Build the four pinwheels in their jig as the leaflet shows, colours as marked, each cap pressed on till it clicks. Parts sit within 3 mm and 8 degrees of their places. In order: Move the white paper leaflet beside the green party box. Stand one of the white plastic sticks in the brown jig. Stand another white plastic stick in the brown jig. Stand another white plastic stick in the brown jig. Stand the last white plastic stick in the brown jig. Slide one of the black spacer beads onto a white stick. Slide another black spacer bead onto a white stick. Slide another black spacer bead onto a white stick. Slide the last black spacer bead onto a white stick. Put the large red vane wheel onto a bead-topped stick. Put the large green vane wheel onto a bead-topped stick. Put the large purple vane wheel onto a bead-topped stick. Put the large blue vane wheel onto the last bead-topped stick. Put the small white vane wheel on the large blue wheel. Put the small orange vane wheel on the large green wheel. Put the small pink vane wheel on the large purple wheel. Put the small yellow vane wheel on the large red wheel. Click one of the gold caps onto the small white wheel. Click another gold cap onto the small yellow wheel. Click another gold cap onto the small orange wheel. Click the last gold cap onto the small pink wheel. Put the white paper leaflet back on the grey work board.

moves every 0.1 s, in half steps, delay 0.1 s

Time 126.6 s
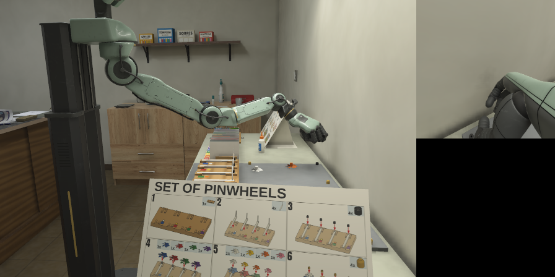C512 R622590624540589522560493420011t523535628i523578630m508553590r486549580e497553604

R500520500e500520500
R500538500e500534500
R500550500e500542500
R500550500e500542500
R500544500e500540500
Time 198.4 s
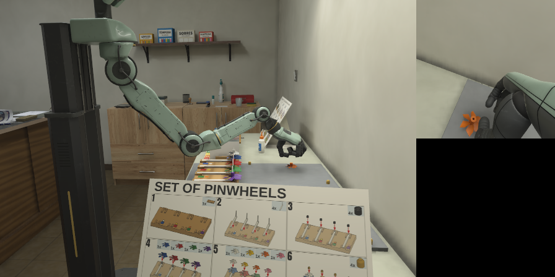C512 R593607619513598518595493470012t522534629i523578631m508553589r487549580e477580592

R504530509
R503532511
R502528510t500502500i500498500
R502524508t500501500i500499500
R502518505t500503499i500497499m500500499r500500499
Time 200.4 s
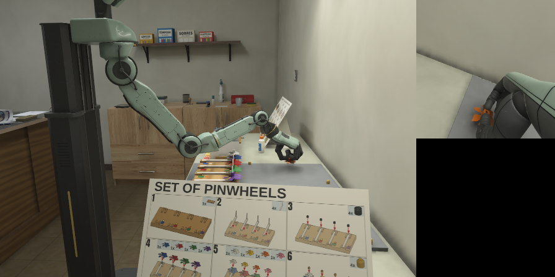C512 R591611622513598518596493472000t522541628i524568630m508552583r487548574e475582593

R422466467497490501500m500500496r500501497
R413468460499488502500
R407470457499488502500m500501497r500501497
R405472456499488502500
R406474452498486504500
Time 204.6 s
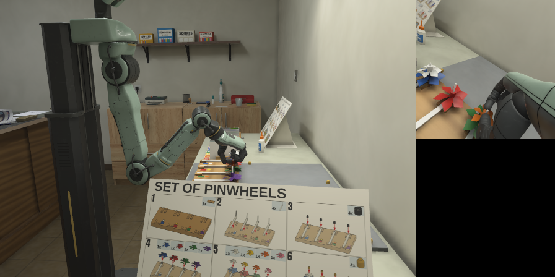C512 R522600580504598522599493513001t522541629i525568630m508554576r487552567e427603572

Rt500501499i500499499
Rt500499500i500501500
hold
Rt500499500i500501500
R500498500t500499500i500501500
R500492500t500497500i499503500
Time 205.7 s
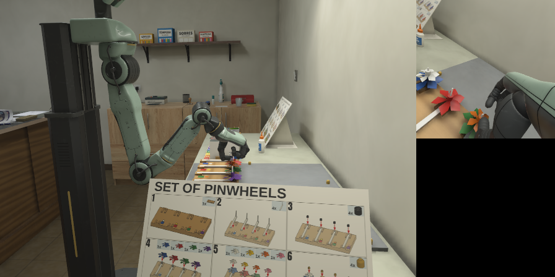C512 R523595579504598522599493512013t522533629i523577631m508554582r487549573e431602571

R540490438504522500500m500499505r500500503
R550496424504526500500r500500502
R552502415504528500500m500500502
R553506413505530498500
R556508412504532497500
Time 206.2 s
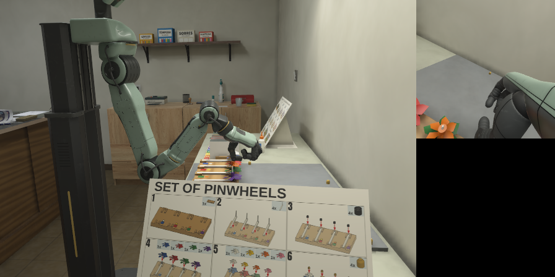C512 R535593561508597525599494491012t522534629i523578631m508552589r487548579e441600565

R556508412504532497500
R554510411504532497500
R554510411504532497500
R554510411503532495500
R554512411503532495500
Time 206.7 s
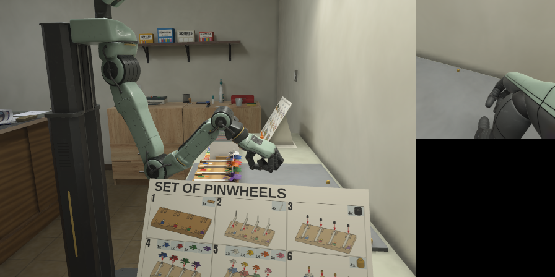C512 R550595537517595527592495462012t522534629i523578631m508552589r487548580e449596558

R555514414503532495500
R555512414503532495500
R555512414502532496500
R556514412502532496500
R556514412501532494500
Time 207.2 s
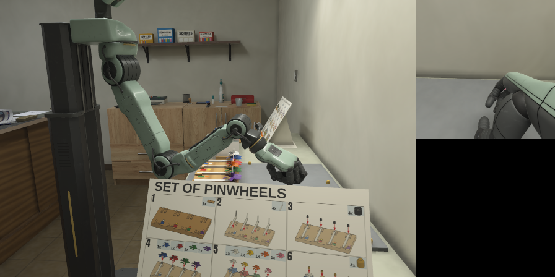C512 R566598512527593525577495437012t522534629i523578631m508552589r487548580e458590550

R555514414501532494500
R556512417501532494500
R558512418501534494500
R558514418499534493500
R556516417499532493500
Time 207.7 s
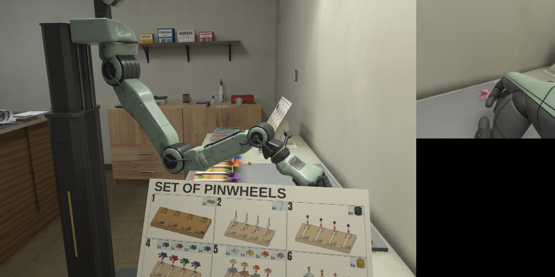C512 R581602488537591519555495417012t522534629i523578631m508552589r487548580e470581542

R552516424498528495500
R546514436498526495500
R538512455500520496500
R529512472499514497500
R516512486
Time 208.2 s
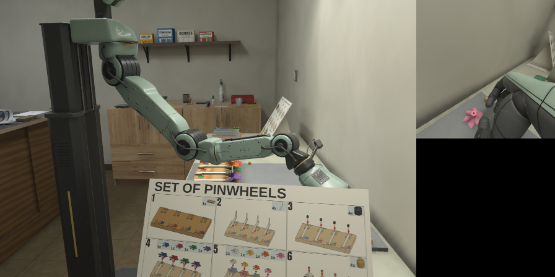C512 R595606469544589510533494406012t522534629i523578631m508552589r487548580e482566534

R511510497
R506504501498502499500
hold
hold
hold
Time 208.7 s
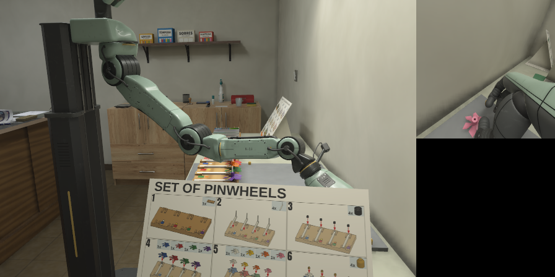C512 R598608467545589508530494405012t522534629i523578631m508552589r487548580e485562533

R502506501
R506512501
R510518503
R512526507
R515526506
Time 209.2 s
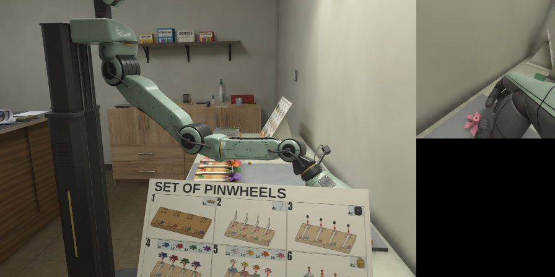C512 R599610467545589508530493405012t522534629i523578631m508552589r487548580e486561533

R515522506
R512518504
R507516504t500502500i500498500
R506510501t500501500i500499500
R504508502t500503499i500497499m500500498r500500498
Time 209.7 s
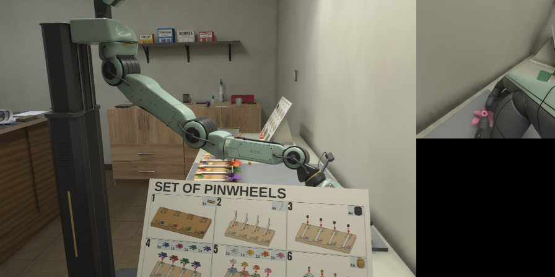C512 R602616468545589508530493405011t522535629i523578631m508552589r487548580e490556533

R504504502t500502500i500497500m499500500r500501500
R502502501t500504500i501495500r500500501
Rm500500501r500500501
Rt500503500i501495500
Rt500502500i500495500
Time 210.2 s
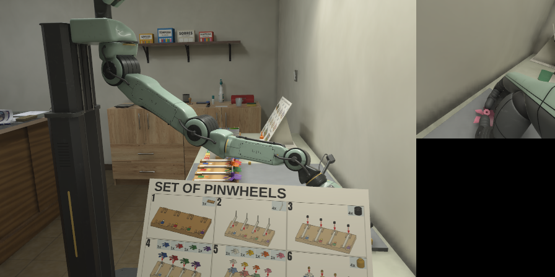C512 R603618468545589508530493405005t522539629i524573631m508552589r487548580e491554533

Rt500502500i500495500
Rt500499500i500499500
Rt500501498i500498498m500500499r500500499
R500500500t500503497i501497497m500500496r500500497
R500494500t501505497i501495497r500500496
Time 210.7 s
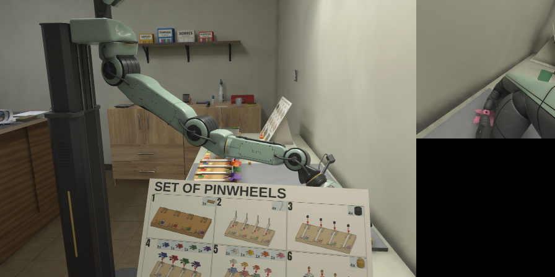C512 R603618468545589508530493405002t522539629i524569631m508552589r487548579e491554532

R500486500i501496498m500500496
R495478504t501505499i501495499m500500496r500500497
R493472510498496499500t500505499m500500496r500500497
R483472518500492500500m500500496r500500497
R474474527500488500500t500506498i500495498m500500496r500501497
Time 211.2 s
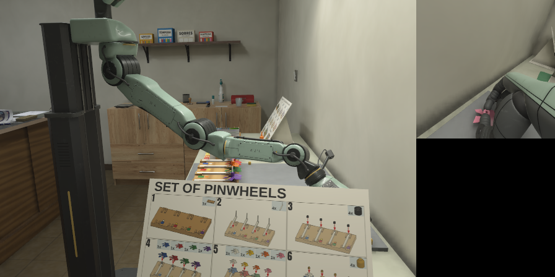C512 R602613469545589508531493405001t523540628i525568630m508553583r487548574e488559534

R465476536500482500500i501494497m500500496r500501497
R459480544500478500500
R453480550503476499500m500501497r500501497
R449480557503474499500
R444480563502470501500
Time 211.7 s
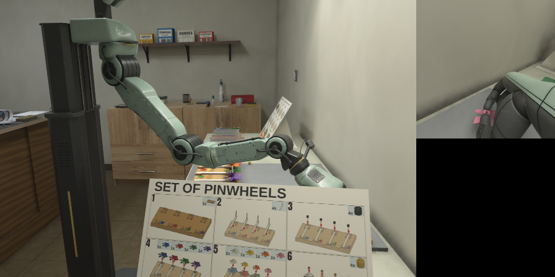C512 R592607480544589515546492411001t522541628i525568631m508553577r487550570e476574539

R438480569502468501500t501506498r500501498
R434478572502466501500
R432480572502464501500
R431480574502464501500
R433482575502464501500
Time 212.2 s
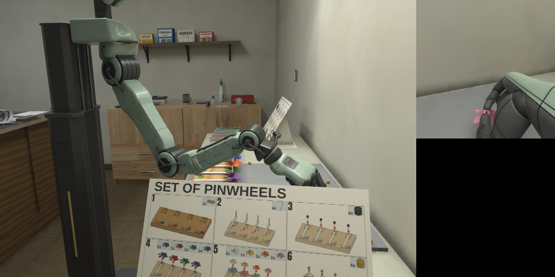C512 R575601499538589526569492428001t522541628i525568631m508554576r487551567e462587545

R433482575502464501500
R431482574504464502500
R431482574504462502500
R433482575504462502500
R433482575502464501500
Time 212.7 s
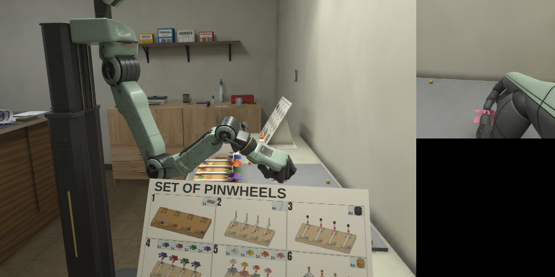C512 R555596520527589537589492454001t522541628i525568631m508554576r487551567e450594550

R433482575501464503500
R432482577503464504500
R433484575504464502500
R432488572502464501500
R435490570502466501500
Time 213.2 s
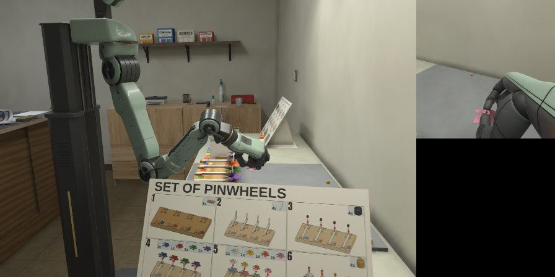C512 R536591541514589543599492485001t522541628i525568631m508554576r487551567e443598555

R444496563503470504500
R455504551503474504500
R466510538502480501500
R481512524502488501500
R492512511
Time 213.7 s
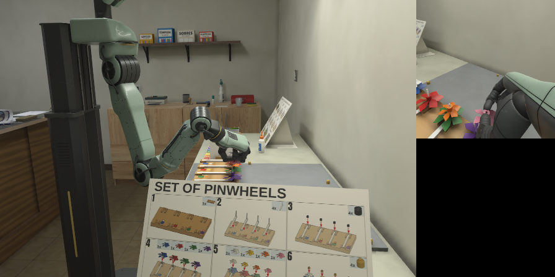C512 R521590557503589545599492510001t522541628i525568631m508554576r487551567e437600560

R498506504502498501500
hold
hold
hold
R498502499
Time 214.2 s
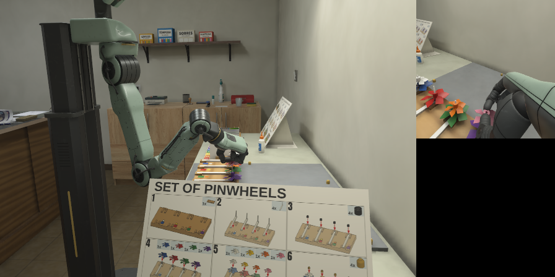C512 R520592558501589546599493512001t522541628i525568631m508554576r487551567e436601561

R497504496
R499506497
R500508500
R500510500
R500510500
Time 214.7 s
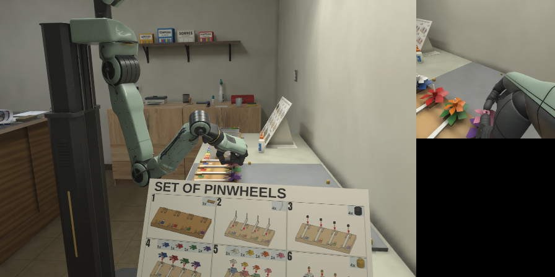C512 R520593558501589546599493512001t522541628i525568631m508554576r487551567e435601561

R500510500
R500510500
R500510500
R500510500
R498510499
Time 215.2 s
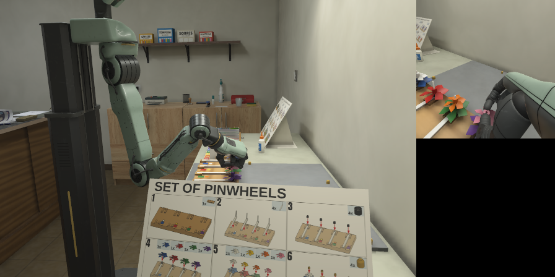C512 R520596558501589546599493512001t522541628i525568631m508554576r487551567e433601562

R498510499
R499510502
R499512502
R500512500
R501510498t502506498r500501500
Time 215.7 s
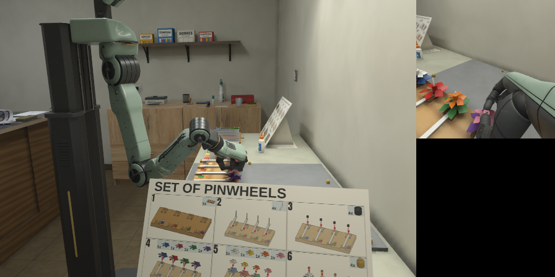C512 R520599558501589546599493512001t522541628i525568631m508554576r487551567e431602563

R500506500
hold
hold
hold
R500500500500498500500t500502499i500498499
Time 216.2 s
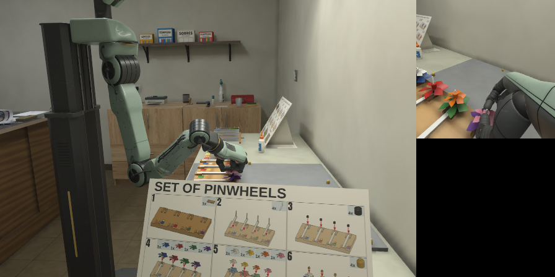C512 R520601558501589546599493512001t523541629i525568631m508554576r487552567e431602564

Rt500499500i500501500
R501500498500500500500
Rt500499500i500501500
R500498500t500499500
R499492502t500498500i500502500
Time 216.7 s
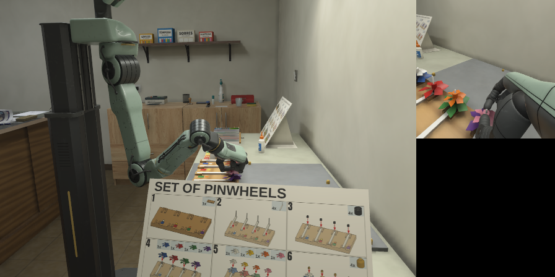C512 R520601558501589546599493513003t523539629i525570631m508554576r487552567e431602563

R500484500t500494500i499507499m500499502r500499502
R502474496t500493501i499509500m500499507r500498506
R502466492t500496500i499507500
R503474481499498502500t499500500i499503500m500500507r500499506
R508484468497494501500m500500507r500499506
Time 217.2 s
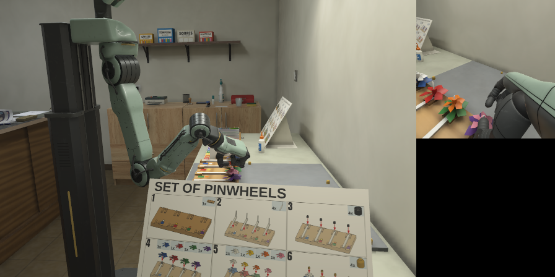C512 R520594557501589545599493513013t523533629i524578631m508552582r487550572e434601561

R513496450496492500500m500500506r500499506
R516506436496490500500
R519516422494488499500r500499502
R522522412492488498500
R521526409491488500500m500500501
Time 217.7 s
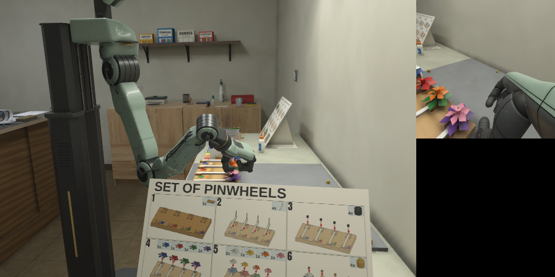C512 R524596540497591541597493522012t522534629i523578630m508552589r487548579e442597552

R519528410491488500500
R516528420492490498500
R512526431495492497500
R508526447494494499500
R505524464494496499500
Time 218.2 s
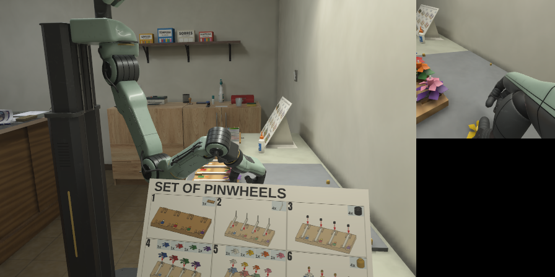C512 R528603518494593536594493532012t522534629i523578630m508552590r487548579e450590539

R502520483
R500514496
R499508502
hold
hold
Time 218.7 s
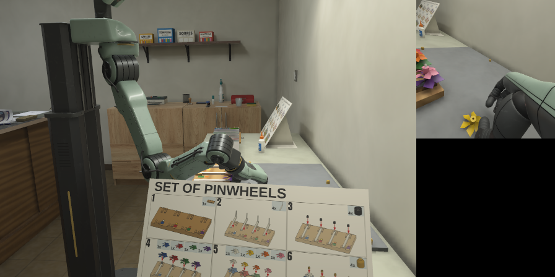C512 R528608514494594534594494534012t522534629i523578630m508552590r487548579e450590537

hold
R498504504
R497512505500498500500
R494520511
R492528514
R494530515
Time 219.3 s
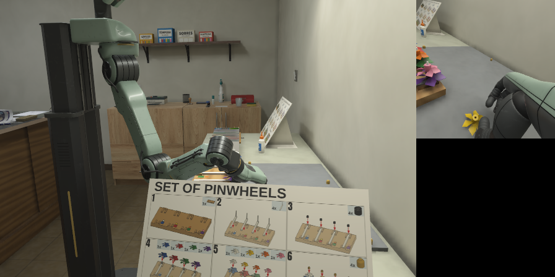C512 R528610515494594534594494535012t522534629i523578630m508552590r487548579e449591539

R495526513t500501500i500498500
R496520512i500499500
R496516507t501503499i501497499m500500498r500500499
R497512505t500502500i500498500m499500500r500500501
R498508504t500504500i500495500
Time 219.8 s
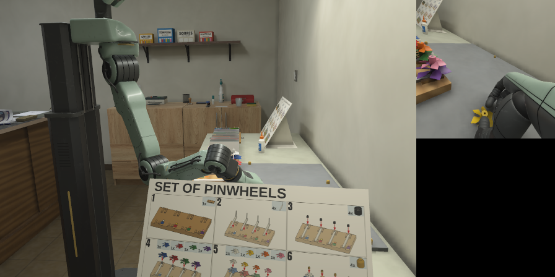C512 R526617519494594534594494535010t522535629i523577630m508552589r487548579e446593542

Rm500500501r500500501
Rt500503500i501495500
Rt500502500i501495500
Rt500502500i501495500
Rt500503500i500495500
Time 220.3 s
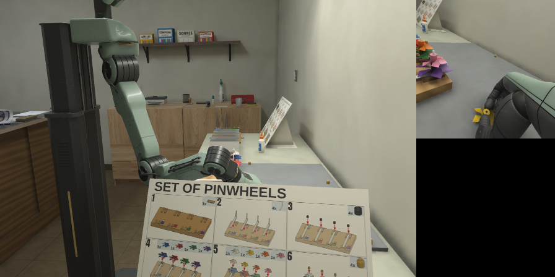C512 R526618519494594534594494534003t522539629i524571631m508552589r487548580e446593543

Rt500500499i500499499r500500499
R500498500t500502498i500498498m500500498r500501497
R500492500t501504497i501496497m500500496r500500496
R501482503
R502468510t501506498i501495498m500500496r500500497
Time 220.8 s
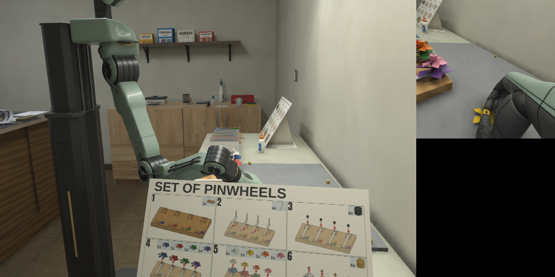C512 R526617519494594534594494534001t522540628i524569630m508552588r487549577e446593543

R504456522i501495498m500500496r500500497
R506448544500504500500m500500496r500500497
R510446566500506500500m500500496r500500497
R512446584500506500500m500500496r500501497
R513448591503506499500
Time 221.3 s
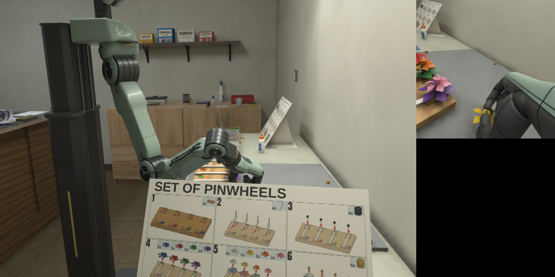C512 R528605528495594534595494532000t522541628i525568630m508552581r487548573e447594546

R510452596503508499500i501494498m500500497r500501497
R506456599502508501500
R503464601502508501500m500501498r500501497
R497472603503506499500
R492480604503506499500
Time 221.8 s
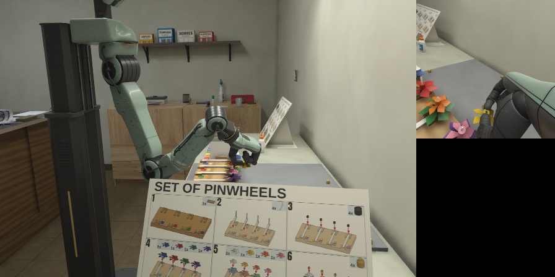C512 R530592555497594534597494525000t522541628i525568631m508553577r487550569e446597556

R486486606501508498500m500501499r499501499
R484492607501508498500
R484496607502506501500
R486498599502506501500
R486500590501506498500
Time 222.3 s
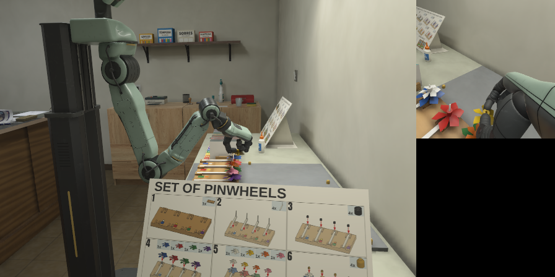C512 R527589584500594534598493518001t522541628i525568631m508554576r486551567e440600569

R487504575501506498500
R489508558
R495512536502502501500
R499512515
R500508504
